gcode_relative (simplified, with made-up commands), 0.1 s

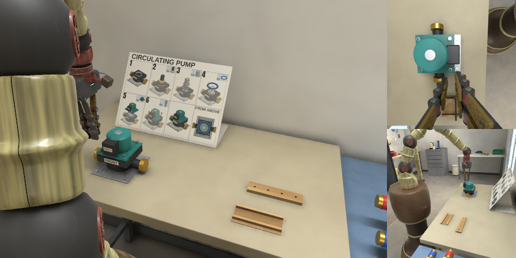R 421 437 141, 3 -6 -100, -95 -30 -1, 15. Base. Camera -78 -266 618, 72 49 -49, 58 -81 4

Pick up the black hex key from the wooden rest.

G91 G1 X-6.8 Y18.1 Z-5.6 A3.2 B0.8 C-0.2 S40.0
